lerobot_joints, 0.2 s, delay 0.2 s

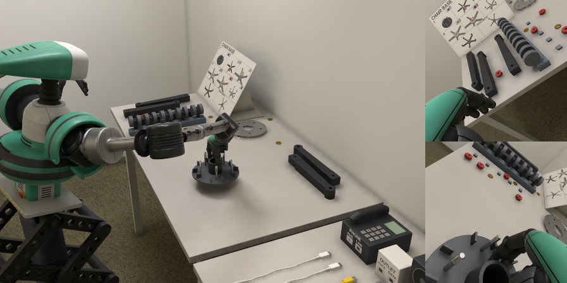R joints -37 116 37 97 138 -49 -60, 533 -279 89, 0 0 -100, 41 91 0, 44, tips 15 16 124, 24 75 125, 6 75 126, -10 41 57, -22 41 52. L joints 104 124 -76 124 107 -66 -15, 354 465 182, 1 1 -100, -97 25 -1, 96, tips 15 12 123, 21 -106 124, 4 -106 125, -13 -107 122, -28 -104 102. Torso joints 167. Base. Camera -424 -1433 954, 56 69 -46, 76 -65 -3
{"right_j1.pos": -36.8, "right_j2.pos": 116.0, "right_j3.pos": 37.3, "right_j4.pos": 96.6, "right_j5.pos": 138.1, "right_j6.pos": -49.4, "right_j7.pos": -59.7, "right_grip.pos": 45, "right_thumb_x.pos": 15.3, "right_thumb_y.pos": 16.1, "right_thumb_z.pos": 124.5, "right_index_x.pos": 24.2, "right_index_y.pos": 74.6, "right_index_z.pos": 125.5, "right_middle_x.pos": 5.9, "right_middle_y.pos": 75.0, "right_middle_z.pos": 125.8, "right_ring_x.pos": -9.6, "right_ring_y.pos": 41.4, "right_ring_z.pos": 57.0, "right_little_x.pos": -21.7, "right_little_y.pos": 41.5, "right_little_z.pos": 51.6, "left_j1.pos": 103.8, "left_j2.pos": 124.3, "left_j3.pos": -75.9, "left_j4.pos": 124.1, "left_j5.pos": 106.7, "left_j6.pos": -65.9, "left_j7.pos": -14.8, "left_grip.pos": 100, "left_thumb_x.pos": 15.0, "left_thumb_y.pos": 12.0, "left_thumb_z.pos": 123.1, "left_index_x.pos": 21.1, "left_index_y.pos": -105.7, "left_index_z.pos": 124.2, "left_middle_x.pos": 4.0, "left_middle_y.pos": -106.2, "left_middle_z.pos": 125.3, "left_ring_x.pos": -12.5, "left_ring_y.pos": -106.9, "left_ring_z.pos": 121.5, "left_little_x.pos": -28.1, "left_little_y.pos": -104.4, "left_little_z.pos": 102.2, "t1.pos": 166.9, "forward.pos": 0.0, "left.pos": 0.0, "turn_left.pos": 0.0}

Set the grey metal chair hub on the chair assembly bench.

{"right_j1.pos": -35.8, "right_j2.pos": 115.9, "right_j3.pos": 37.3, "right_j4.pos": 96.9, "right_j5.pos": 137.9, "right_j6.pos": -50.1, "right_j7.pos": -58.9, "right_grip.pos": 30, "right_thumb_x.pos": 17.4, "right_thumb_y.pos": 45.5, "right_thumb_z.pos": 117.2, "right_index_x.pos": 21.7, "right_index_y.pos": 59.6, "right_index_z.pos": 122.3, "right_middle_x.pos": 5.4, "right_middle_y.pos": 59.7, "right_middle_z.pos": 121.0, "right_ring_x.pos": -10.1, "right_ring_y.pos": 42.2, "right_ring_z.pos": 56.2, "right_little_x.pos": -21.2, "right_little_y.pos": 40.9, "right_little_z.pos": 52.0, "left_j1.pos": 103.8, "left_j2.pos": 124.6, "left_j3.pos": -76.1, "left_j4.pos": 124.1, "left_j5.pos": 106.8, "left_j6.pos": -65.8, "left_j7.pos": -15.1, "left_grip.pos": 100, "left_thumb_x.pos": 15.0, "left_thumb_y.pos": 12.0, "left_thumb_z.pos": 123.1, "left_index_x.pos": 21.1, "left_index_y.pos": -105.7, "left_index_z.pos": 124.2, "left_middle_x.pos": 4.0, "left_middle_y.pos": -106.2, "left_middle_z.pos": 125.3, "left_ring_x.pos": -12.5, "left_ring_y.pos": -106.9, "left_ring_z.pos": 121.5, "left_little_x.pos": -28.1, "left_little_y.pos": -104.4, "left_little_z.pos": 102.2, "t1.pos": 167.3, "forward.pos": 0.0, "left.pos": 0.0, "turn_left.pos": 0.0}
